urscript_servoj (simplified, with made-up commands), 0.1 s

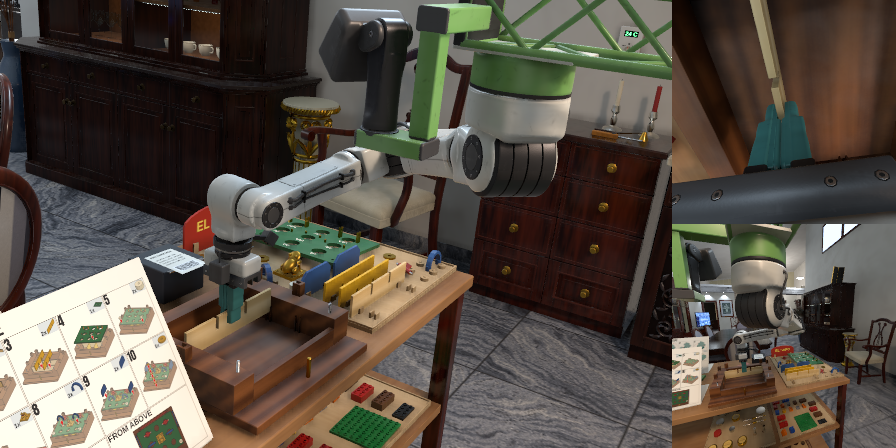R joints 43 78 -108 119 70 -81 -10, 774 77 82, 0 0 -100, -100 0 0, 5. Torso joints 479. Base. Camera 1 1022 720, 48 -81 -35, -84 -54 8
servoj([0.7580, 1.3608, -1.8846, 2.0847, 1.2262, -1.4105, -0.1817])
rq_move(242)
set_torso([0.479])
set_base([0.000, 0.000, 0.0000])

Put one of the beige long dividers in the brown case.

servoj([0.7569, 1.3527, -1.8932, 2.0769, 1.2158, -1.4047, -0.1847])
rq_move(254)
